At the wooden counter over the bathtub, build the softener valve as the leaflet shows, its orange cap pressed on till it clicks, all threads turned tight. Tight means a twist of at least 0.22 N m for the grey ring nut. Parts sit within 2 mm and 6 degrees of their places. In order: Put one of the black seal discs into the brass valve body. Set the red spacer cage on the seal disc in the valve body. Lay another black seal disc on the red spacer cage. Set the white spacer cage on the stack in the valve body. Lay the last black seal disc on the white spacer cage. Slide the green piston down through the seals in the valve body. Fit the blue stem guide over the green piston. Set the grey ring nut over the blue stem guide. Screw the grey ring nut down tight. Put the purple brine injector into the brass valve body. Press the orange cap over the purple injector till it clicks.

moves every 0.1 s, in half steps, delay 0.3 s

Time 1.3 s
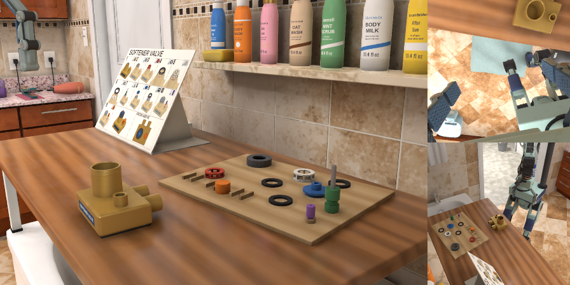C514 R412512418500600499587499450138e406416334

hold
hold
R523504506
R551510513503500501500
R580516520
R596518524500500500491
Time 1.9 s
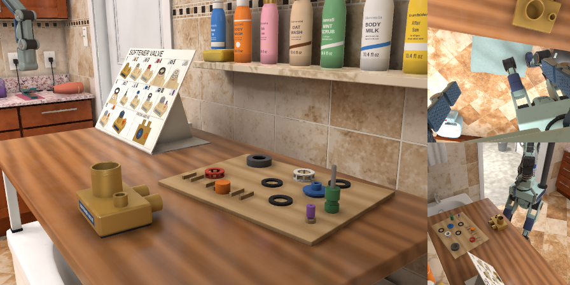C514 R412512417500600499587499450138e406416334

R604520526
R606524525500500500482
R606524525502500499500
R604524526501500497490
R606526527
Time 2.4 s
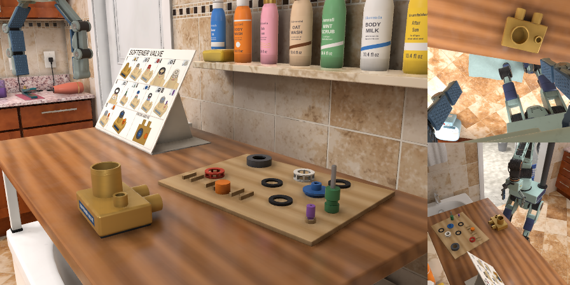C514 R436516423499600499587500450126e409418346

R604528526502500499487
R606528525
R604528526501500497488
R603530527
R603534527501500497488
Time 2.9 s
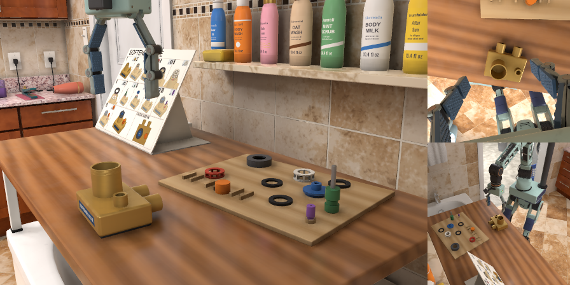C514 R464523429499600499587501450102e419425363

R604536526
R600536526503500498487
R600538526
R597542525502500499488
R596548524
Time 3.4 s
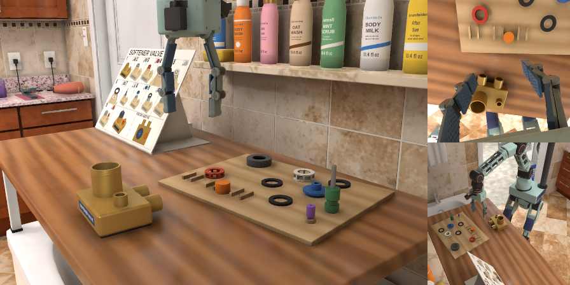C514 R493532436499600499587500450082e435439378

R592554524502502499488
R586564523
R575570521
R552566514
R527556509
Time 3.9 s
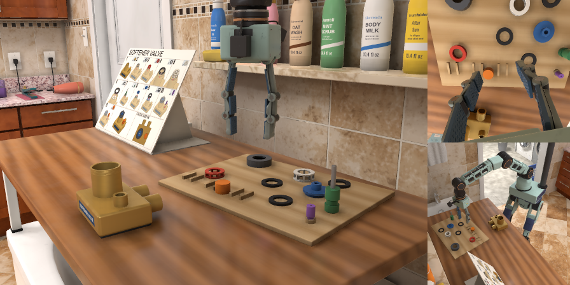C514 R518545442499600499586501450057e455463386

R509530506
R502510503
hold
hold
R492502510
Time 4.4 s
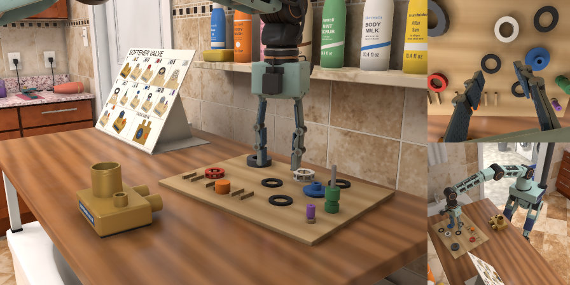C514 R528559444499600500586501449057e462476388

R486506516501498497500
R486524516
R489538509
R496540505
R497528502
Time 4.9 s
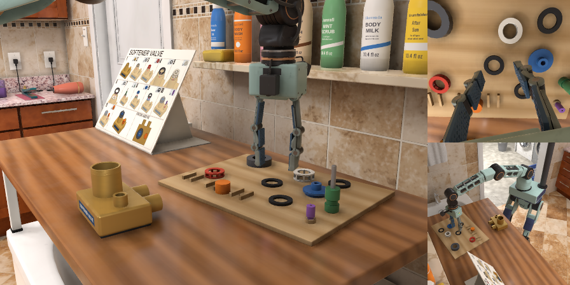C514 R526560446501600500587500450057e460475389

R500518500
R500510500
hold
hold
R500500500
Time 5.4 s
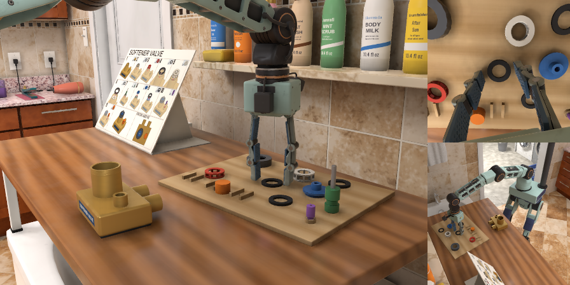C514 R525568447501600500587500450057e460478390

hold
R500500500500500500479
hold
hold
hold
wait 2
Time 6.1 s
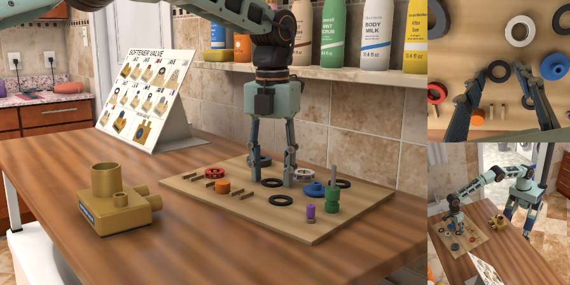C514 R525568447501600500587500450046e460478390

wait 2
R496480498
R488458496
R465440487
R441438478
R424442470e431402485
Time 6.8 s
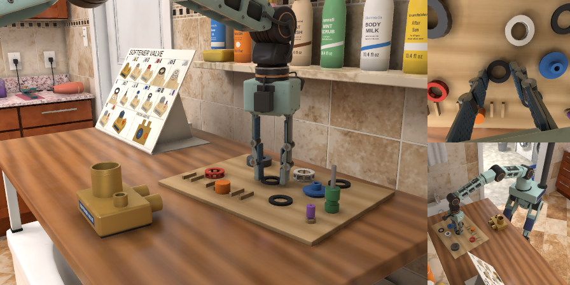C514 R524564447501600501587500450041e459474390

R413450468
R409458466
R405464463
R405470463
R405474463
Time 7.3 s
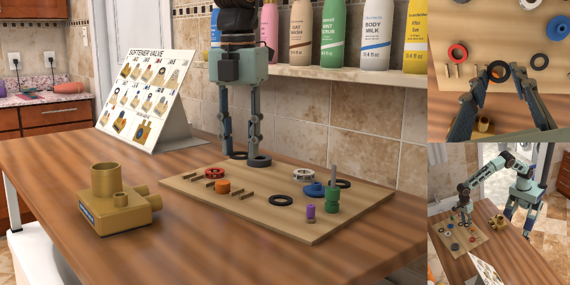C514 R504549439501600501587499450041e441448384

R404476465
R404478465
R404480465
R404484465
R404488465498502504500
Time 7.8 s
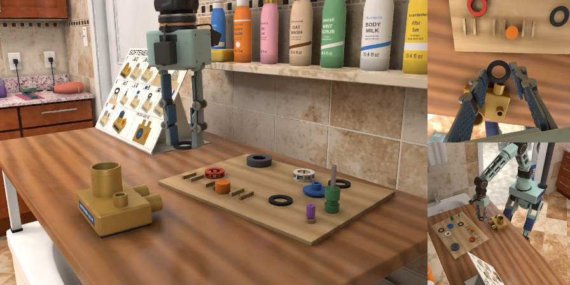C514 R478542430502600501587499450041e424431371

R407490467
R425496472
R449504480
R473510491
R492508498
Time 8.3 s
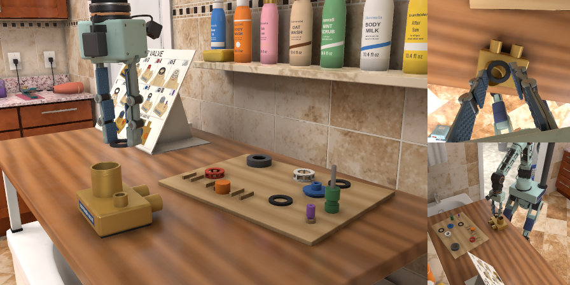C514 R454539421501600500586499450041e413422357

R500506500
hold
hold
hold
R498506501
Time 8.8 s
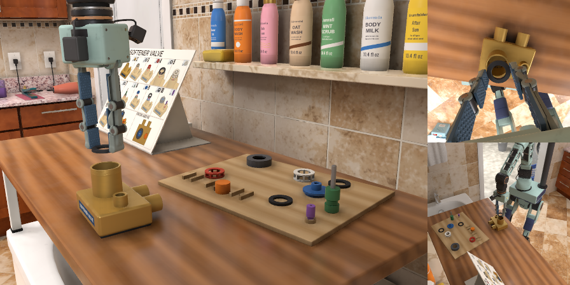C514 R450541420500600500586500450041e413422356

R497512502
R497518502
R498516501502500499500
R500514500
R500510500
R500506500
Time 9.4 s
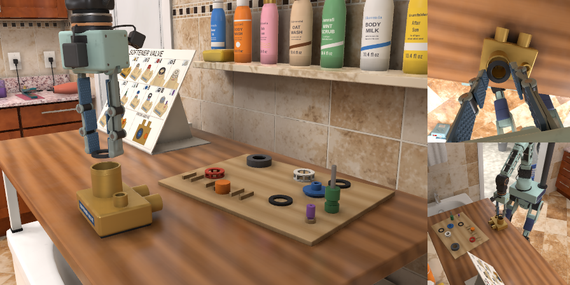C514 R450544420500600500586500450041e413422358

hold
hold
R500506500
R500512500498500501500
R500514500
R500510500
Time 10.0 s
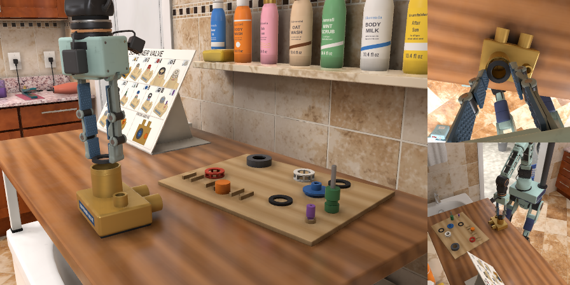C514 R450546420501600500586500450041e413423359

R499506498
hold
hold
hold
R500500500500500500510
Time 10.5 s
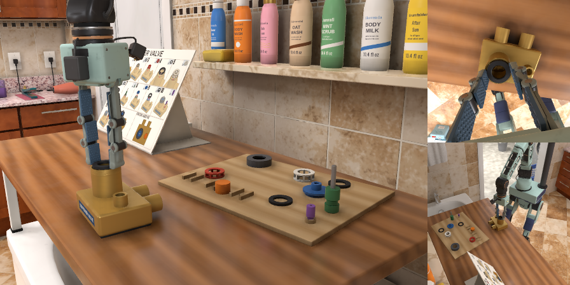C514 R450548420500600500586500450041e413423360

hold
hold
hold
hold
hold
R500480500
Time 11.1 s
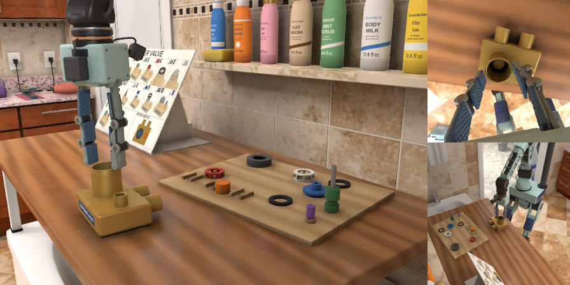C514 R450548420500600500586500450052e413423360

R505462504500504500500
R524460523500506500500
R548472545500508500500
R567492559500508500500
R574506564500508500505
R577516567500508500500
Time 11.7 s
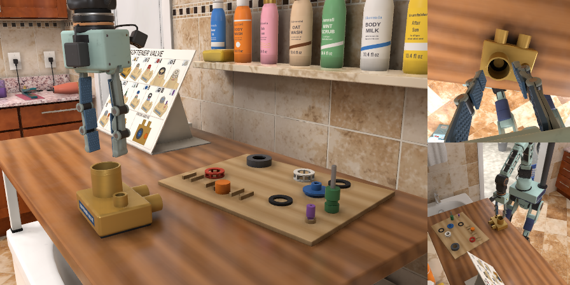C514 R453541423500600500585500447052e414424361

R575520568500508500500e537554572
R574524567502508499500e539560568
R574526567502508499500e543564563
R573532565502508499500
R573536565502508499500
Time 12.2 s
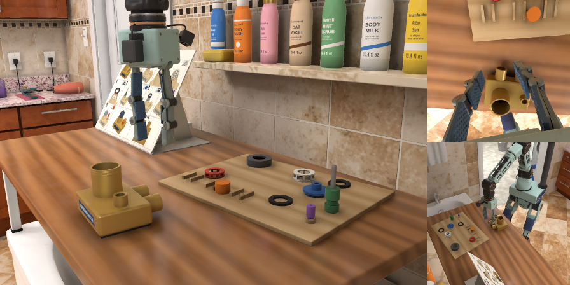C514 R473544441499600499580500441057e425438380

R568544561503506498500
R559548555503506498500
R541546538502506499500
R523540521502506499500
R510522508
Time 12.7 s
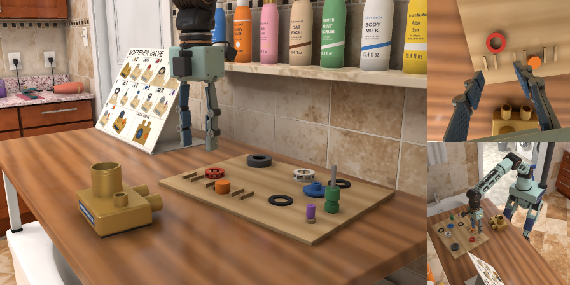C514 R494555459499600499576500435057e439460395

hold
R501500502
R498500501
hold
hold
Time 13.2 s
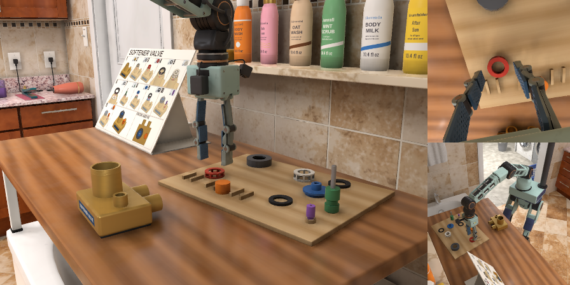C514 R497561461500600499574500433057e442466397

R500510500
R498522501502500499500
R498528501
R500522500
R500518500
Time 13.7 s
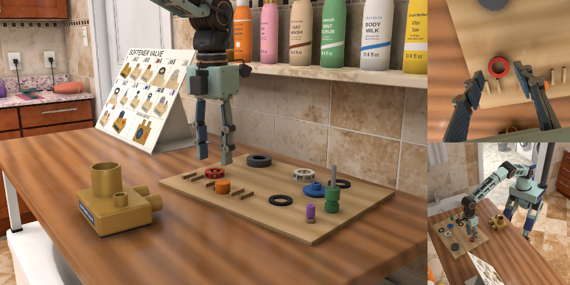C514 R497562461500600500574500433057e442466397

R500512500
hold
hold
hold
R500500500500500500479
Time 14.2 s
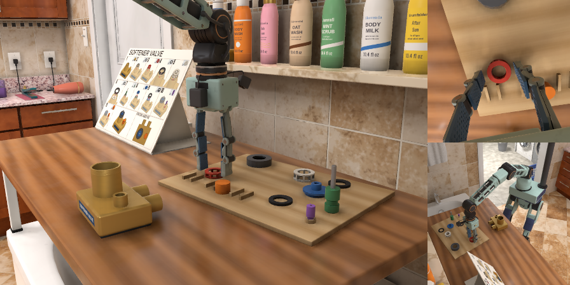C514 R496567461500600500574500433057e442468398

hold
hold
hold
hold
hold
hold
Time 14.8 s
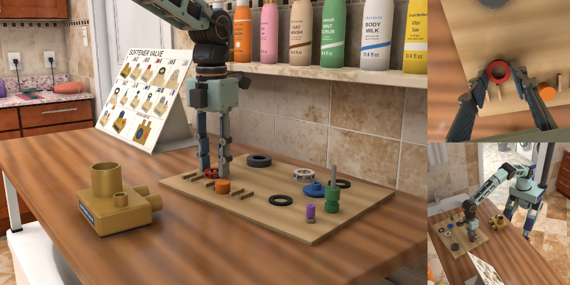C514 R496567461500600500574500433042e442468398

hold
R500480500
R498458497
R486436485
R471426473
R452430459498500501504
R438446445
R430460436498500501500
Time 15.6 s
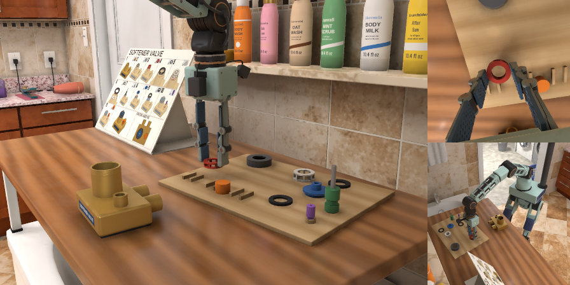C514 R495557459500600501574500433043e438458394

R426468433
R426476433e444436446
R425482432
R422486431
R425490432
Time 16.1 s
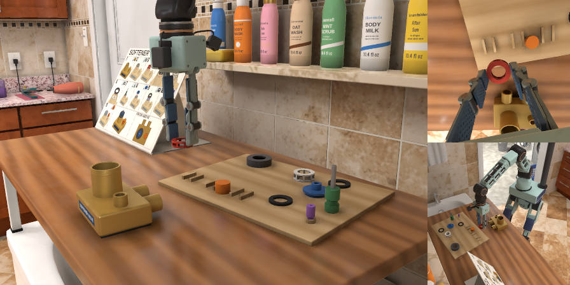C514 R477545444501600501574500433042e424437379

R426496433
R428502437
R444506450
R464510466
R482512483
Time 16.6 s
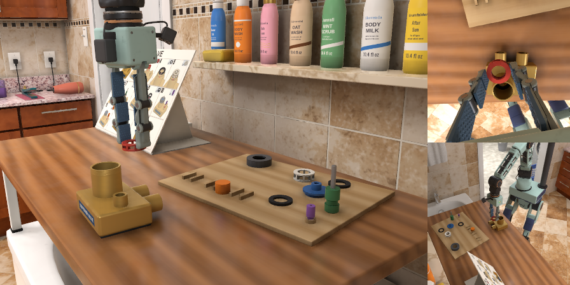C514 R457542426501600501574500433042e413424362

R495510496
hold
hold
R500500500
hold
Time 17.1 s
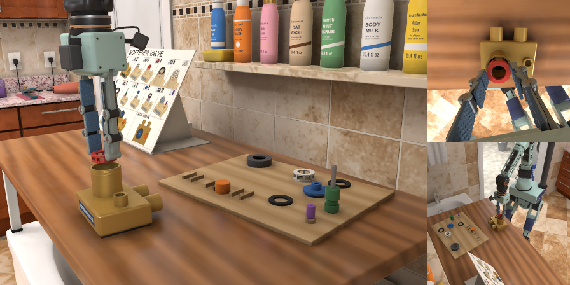C514 R450544420500600500574500433042e412423359

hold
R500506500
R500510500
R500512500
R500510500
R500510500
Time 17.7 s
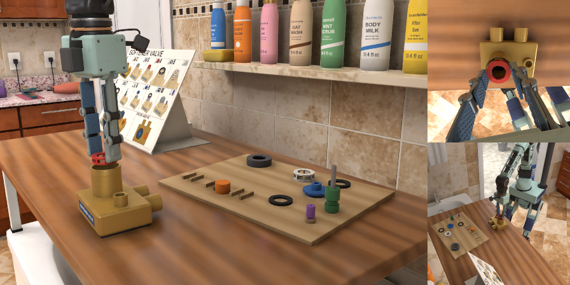C514 R450545420500600500574500433042e412423359

R500510500
R500508500
hold
hold
hold
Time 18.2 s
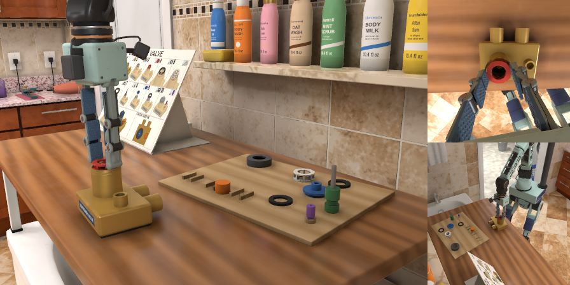C514 R450548420500600500574500433042e412424361

R499500498500500500510
hold
hold
hold
hold
hold
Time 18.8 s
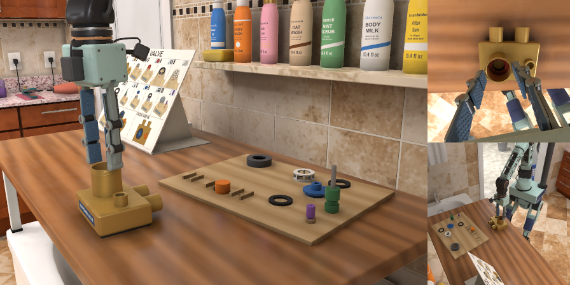C514 R450548420500600500574500433052e412423361

R503478501
R510458501
R539452501
R571462504
R594480506
R601498506500500500505
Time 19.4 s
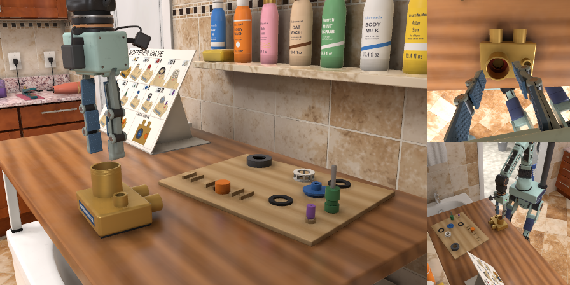C514 R453541420501600500574500433052e412422358

R604510507
R603516508
R601522506
R601526506
R601530506
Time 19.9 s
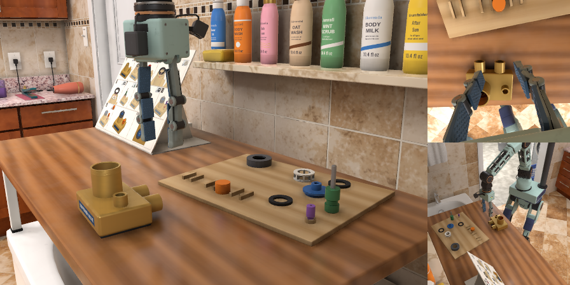C514 R480540421499600500574500433057e424429367

R601534506e559552540
R597538507
R595540508
R591548505
R584552505
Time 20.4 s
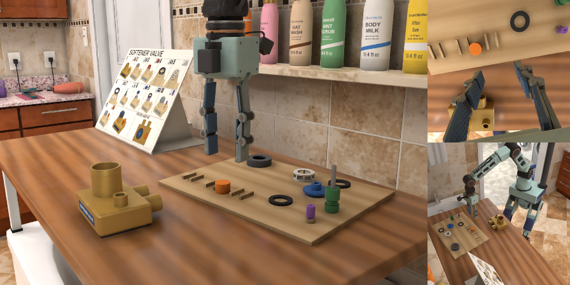C514 R507549423499600500574501433057e441442378

R558550505
R534542504
R514524503
hold
hold
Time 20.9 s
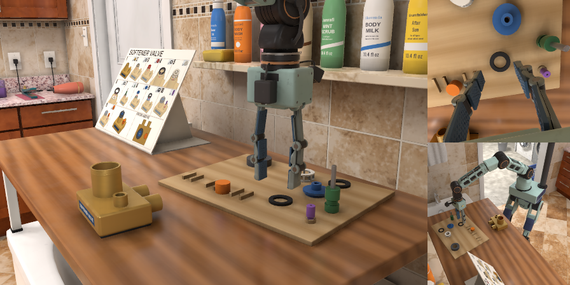C514 R525562424499600500574501433057e455458382

hold
R500508500499502498500
R500518500
R500524500
R500520500
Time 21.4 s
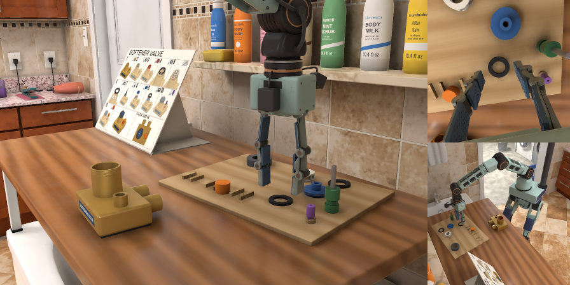C514 R526563424500600500574500432057e455458383

R500514500
R500510500
R500506500
hold
hold
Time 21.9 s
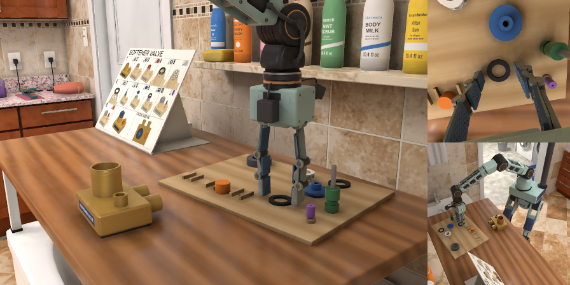C514 R526568424500600500574500432057e456460384

R500502500
R500502500500500500479
hold
hold
hold
hold
